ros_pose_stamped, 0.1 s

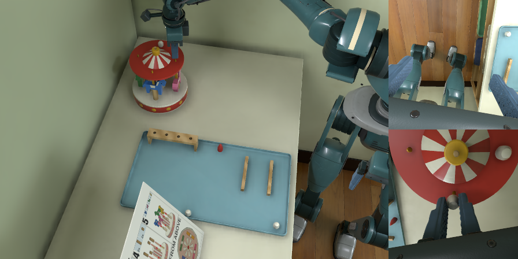R 56 -711 993, 1 -2 -100, -88 -48 0, 17. L 349 -47 1061, 0 0 -100, 0 -100 0, 110. Base. Camera 877 -272 1870, -53 -24 -82, -40 91 -1
right_pose: {position: {x: 0.0564, y: -0.7109, z: 0.9934}, orientation: {x: 0.860, y: -0.510, z: 0.010, w: 0.004}}
right_gripper: {position: 0.0169}
left_pose: {position: {x: 0.3493, y: -0.0466, z: 1.0605}, orientation: {x: 1.000, y: 0.000, z: 0.000, w: 0.000}}
left_gripper: {position: 0.1100}
base: {forward: 0.0000, left: 0.0000, turn_left: 0.000}

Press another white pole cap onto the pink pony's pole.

right_pose: {position: {x: 0.0564, y: -0.7109, z: 0.9874}, orientation: {x: 0.860, y: -0.510, z: 0.011, w: 0.004}}
right_gripper: {position: 0.0000}
left_pose: {position: {x: 0.3493, y: -0.0467, z: 1.0605}, orientation: {x: 1.000, y: 0.000, z: 0.000, w: 0.000}}
base: {forward: 0.0000, left: -0.0001, turn_left: 0.000}
